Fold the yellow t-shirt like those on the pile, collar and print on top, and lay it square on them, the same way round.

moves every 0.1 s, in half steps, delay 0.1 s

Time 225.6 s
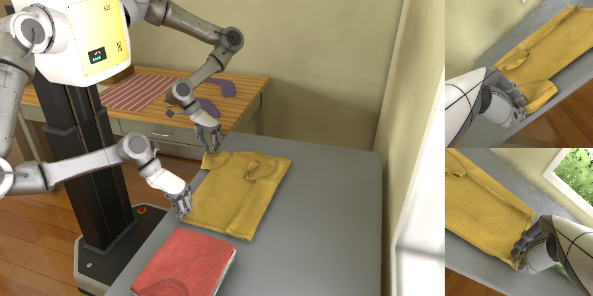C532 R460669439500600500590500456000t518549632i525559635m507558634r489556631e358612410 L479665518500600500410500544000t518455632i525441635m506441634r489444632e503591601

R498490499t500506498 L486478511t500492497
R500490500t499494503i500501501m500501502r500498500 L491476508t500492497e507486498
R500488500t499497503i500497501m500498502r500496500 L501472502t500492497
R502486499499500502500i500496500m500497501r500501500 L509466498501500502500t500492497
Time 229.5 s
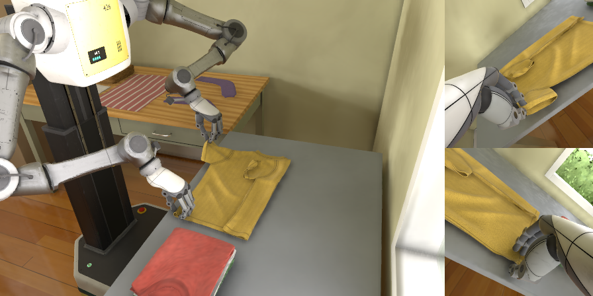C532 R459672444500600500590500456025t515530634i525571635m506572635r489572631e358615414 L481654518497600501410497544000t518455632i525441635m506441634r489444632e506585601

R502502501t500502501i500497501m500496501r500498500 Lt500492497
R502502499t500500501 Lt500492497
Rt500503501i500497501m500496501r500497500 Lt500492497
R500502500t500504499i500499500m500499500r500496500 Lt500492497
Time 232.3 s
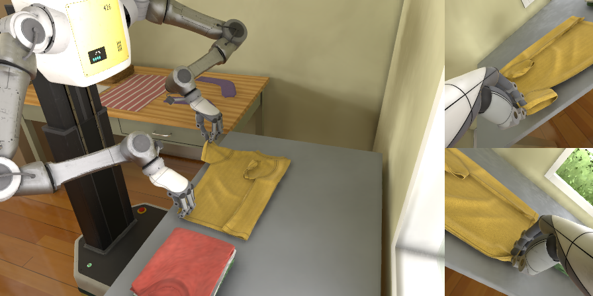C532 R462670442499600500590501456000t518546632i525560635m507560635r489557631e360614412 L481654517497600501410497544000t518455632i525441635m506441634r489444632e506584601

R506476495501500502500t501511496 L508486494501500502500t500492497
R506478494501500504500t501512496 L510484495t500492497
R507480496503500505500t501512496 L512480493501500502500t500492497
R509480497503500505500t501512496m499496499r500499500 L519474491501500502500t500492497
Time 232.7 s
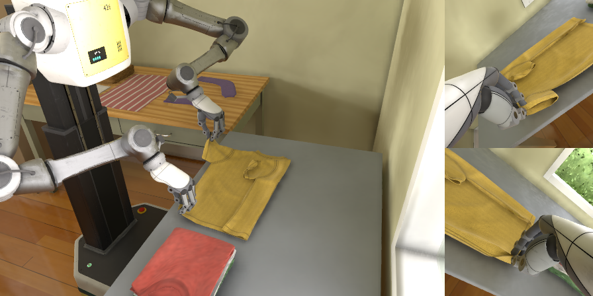C532 R463666441498600501590503456000t518546633i525560635m507560635r489557631e363611410 L483652516495600502410495544000t518455632i525441635m506441634r489444632e507582600

R510482495503500505500t501512496i499491497 L524472489501500504500t500492497e514462494
R513484491503500505500t501512495 L529470486501500504500t500492497e514460494
R515486492503500505500t501512495i498490496m500496498r500499500 L532470485501500504500t500492497
R514488494502500507500t501512495 L534474485503500503500t500492497
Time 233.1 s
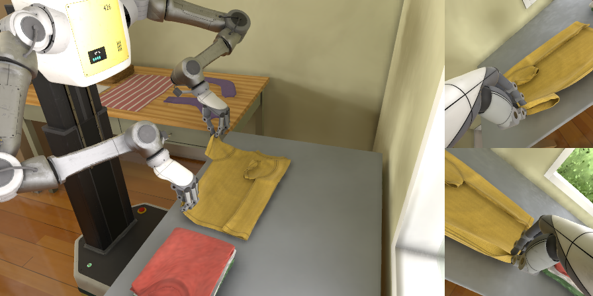C532 R465662440494600504590507456000t518547633i525561635m506560635r489556631e366609408 L488646513493600503411492544000t518455632i525441635m506441634r489444632e510575600

R514488494t501512495 L534478485503500503500t500492497
R512490493501500504500t501512495 L534482485501500504500t500492497
R512492493503500505500t501512495 L534484485501500504500t500492497
R514492494503500505500t501512495 L538486484503500505500t500492497
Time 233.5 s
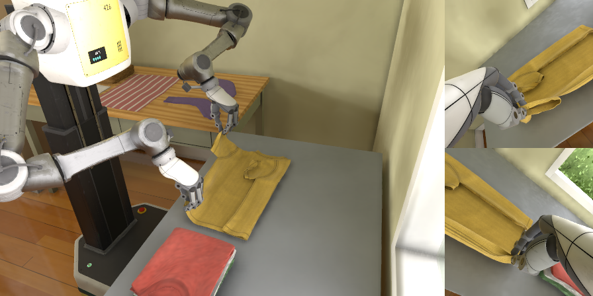C532 R468660438490599505589511456000t518546633i525560635m506559635r489555631e370607406 L495642510489599505411488544000t518455632i525441635m506441634r489444632e512569599

R517492493503500505500t501512495 L539488482503500505500t500492497e508474488
R517494493503500505500t501512495 L536492484501500504500t500492497e507474490
R512496493501500504500t501512495 L533492487501500502500t500492497e505480489
R507496496t501512495 L523494492501500502500t500492497
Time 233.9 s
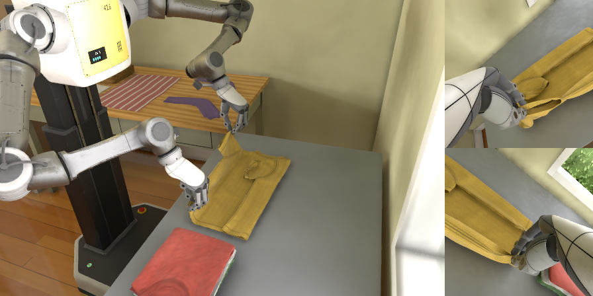C532 R471659436486599507589516457000t518546633i525560635m506559635r489555631e375606405 L503639506486599507411484544000t518455632i525441635m506441634r489444632e513564597

Rt501512495 L512496495t500492497
R500498500500500500500t501512495 Lt500492497
Rt501512495 L500498500t500492497
Rt501512495 Lt500492497
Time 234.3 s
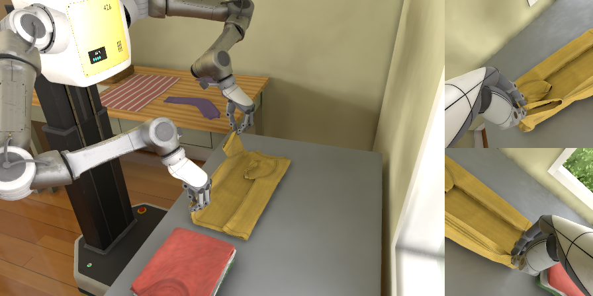C532 R473659435485599507588517457000t518546633i525560635m506559635r489555631e376605405 L506639504485598508412483543000t518455632i525441635m506441634r489444632e514563596

Rt501512495 Lt500492497
Rt501512495 Lt500492497
Rt501512495 Lt500492497
Rt501512495 Lt500492497
Rt501512495 Lt500492497
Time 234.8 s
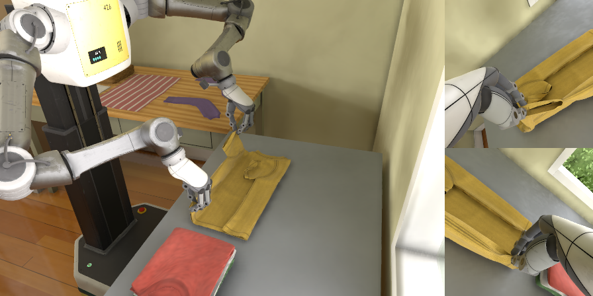C532 R473659435485599507588517457000t518546633i525560635m506559635r489555631e376605405 L506639504485599508412483543000t518455632i525441635m506441634r489444632e514563596

Rt501513495 Lt500492497
Rt501513495 Lt500492497
Rt501512495 Lt500492497
R499498502t501512495 L499498502t500492497
Rt501512495 L502498501t500492497
R502498501501500502500t501512495 L507498498501500502500t500492497
R502498499t501512495 L512498495501500504500t500492497
R505500497503500505500t501513495 L519500491503500505500t500492497
R507500496503500505500t501513495 L524504489502500507500t500492497
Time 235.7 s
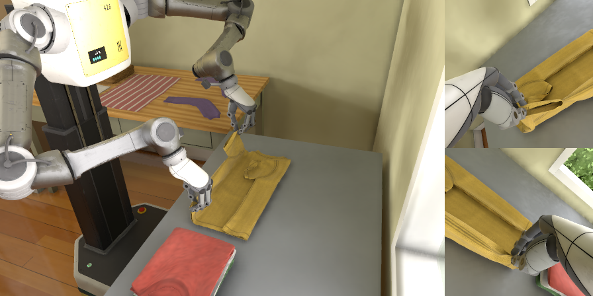C532 R473659435484598508588518457000t518546633i525560635m506559635r489555631e377605405 L508639503483598508412481543000t518455632i525441635m506441634r489444632e514562595

R512500495502500507500t501512495 L529506486504500507500t500492497
R512502495502500507500t501512495 L531506486504500507500t500492497
R510504495504500507500t501512495 L534508485504500507500t500492497
R509502497504500507500t501513495 L531510486502500507500t500492497
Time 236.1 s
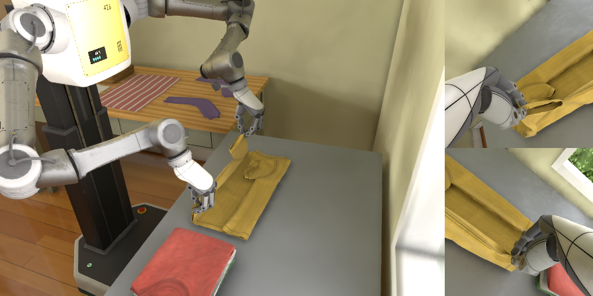C532 R475659434479597510587523457000t518546633i525560635m506559635r489555631e381604405 L513640501478597511413475543000t518455632i525441635m506441634r489444632e514561592

R509502497504500507500t501513495 L531512486502500507500t500492497
R509504497502500507500t501512495 L531514488502500507500t500492497e502498473
R509506497502500507500t501512495 L531518486504500507500t500492497
R509506497504500507500t501512495 L531522486504500507500t500492497
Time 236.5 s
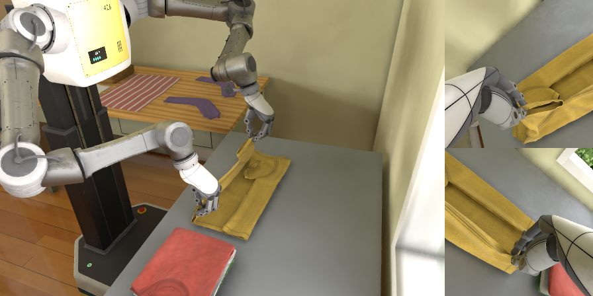C532 R477660433474596513586529458000t518546633i525560635m506559635r489555631e384603405 L520643497472595514415469542000t518455632i525441635m506441634r489444632e514561588

R507508496504500507500t501513495e523490501 L529528486504500507500t500492497
R507508496504500507500t501513495 L529532488502500507500t500492497
R507508496502500507500t501513495 L526534489502500507500t500492497
R507510498502500507500t501512495 L524534490503500505500t500492497
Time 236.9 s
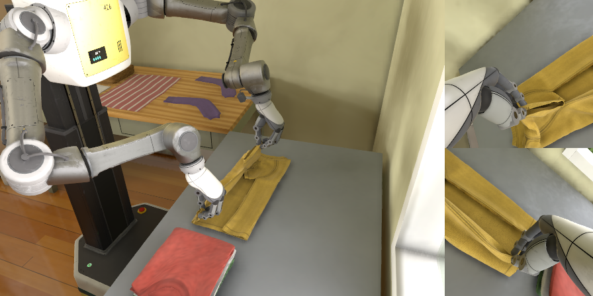C532 R479662432468594516584535459000t518546633i525560635m506559635r489555631e388601405 L526649494466593517417462541000t518455632i525441635m506441634r489444632e514563582

R506510500503500505500t501512495 L519534491501500502500t500492497
R504510499503500505500t501513495 L516534494501500502500t500492497
R502510499t501513495 L513534498t500492497
R502510499501500502500t501512495 L509530497t500492497
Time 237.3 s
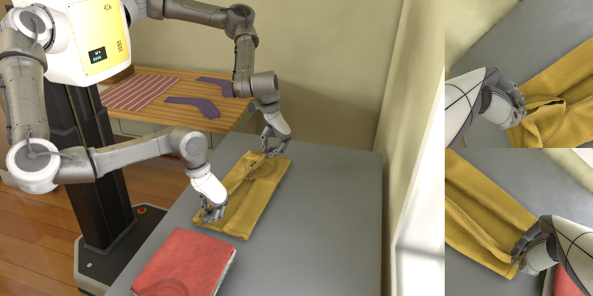C532 R480665431464592518582540460000t518546633i525560635m506559635r489555631e391602406 L531657492463591518418459540000t518455632i525441635m506441634r489444632e513567577

R502508501501500502500t501512495 L507524498500500500500t500492497
R499504502t501513495 L502518499t500492497
R499502502t501513495 L500512500t500492497
Rt501513495 L499506502t500492497
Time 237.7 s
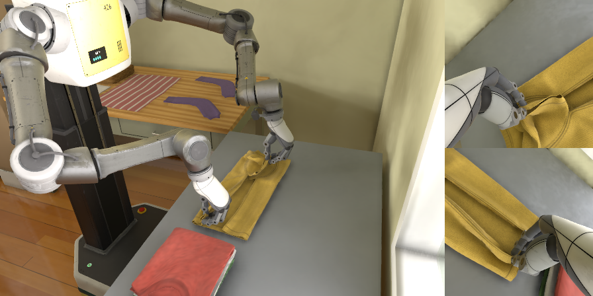C532 R481667431463591519582542460000t518546633i525560635m506559635r489555631e393602407 L532662491462591519419458540000t518455632i525441635m506441634r489444632e511571574

R499500502t501512495 Lt500492497
Rt501512495 Lt500492497
Rt501513495 Lt500492497
Rt501513495 Lt500492497
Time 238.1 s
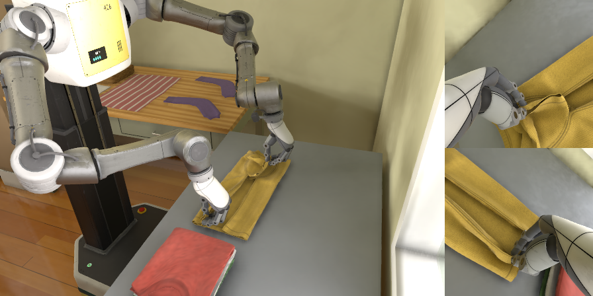C532 R481667431463591518582542460000t518546633i525560635m506559635r489555631e393602407 L533663491462591519419458540000t518455632i525441635m506441634r489444632e511572574

Rt501512495 Lt500492497
Rt501512495 L497498503t500492497
R499498502t501513495 L496500505t500492497
R502498501499500498500t501513495 L493500508499500498500t500492497
R504498499t501512495 L491500510497500495500t500492497
R504498499497500495500t501512495 L491502510497500495500t500492497
